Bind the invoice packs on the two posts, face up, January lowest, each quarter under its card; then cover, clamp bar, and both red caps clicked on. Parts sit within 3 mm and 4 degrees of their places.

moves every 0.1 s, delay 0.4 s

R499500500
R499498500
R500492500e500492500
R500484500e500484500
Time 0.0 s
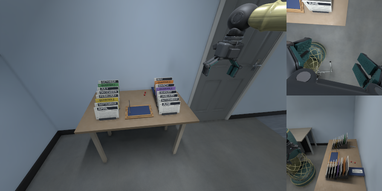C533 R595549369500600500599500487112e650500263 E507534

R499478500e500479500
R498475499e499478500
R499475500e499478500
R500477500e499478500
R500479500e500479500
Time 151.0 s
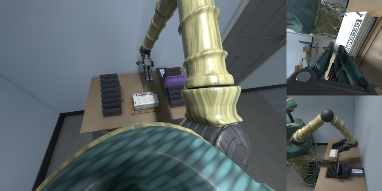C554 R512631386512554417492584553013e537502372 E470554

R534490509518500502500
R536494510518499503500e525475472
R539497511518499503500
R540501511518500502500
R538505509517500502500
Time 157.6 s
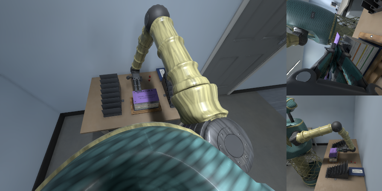C554 R489651372515505401500600505002e515541386 E470554

hold
R500500500500500500510
R500499500500500500507
hold
hold
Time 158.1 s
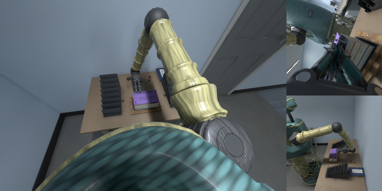C554 R490654372515506401499600506002e515543386 E470554

R501500501
R508499511
R515499521501499500500
R518500526503494501500e500503501
R517501526504488502519
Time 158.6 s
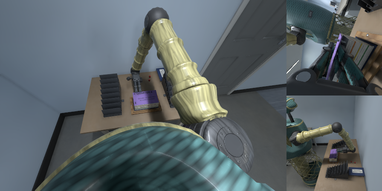C554 R490654373515506401499600506013e515543386 E470554

R514502524505484503500
R514502521506482503500
R514502521506481503500
R514503521506481503500
R513503521506481503500
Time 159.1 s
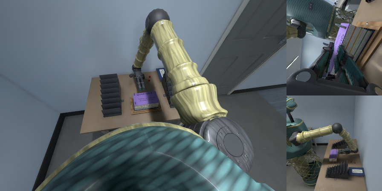C554 R497654383523510403497599510014e516545387 E470554

R512502521506481503500
R512501520506481504500
R511501520505481504500
R510500519504481504500
R509500518504481504500
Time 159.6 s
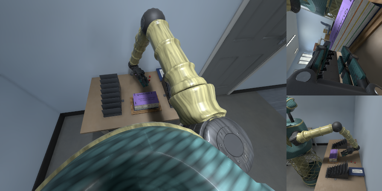C554 R505656396553522418487598518032e510543385 E470554

R509499518504480504500
R508498517503480504500
R508498517503481504500
R509499518503481504500
R510500522502480504500
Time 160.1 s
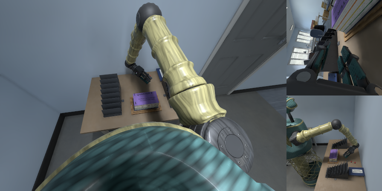C554 R511656407575533442473594519032e505538382 E470554

R512502524501480503500
R514504527501481503500
R517505531501481503500
R520507535501480502500
R521510536501480502500
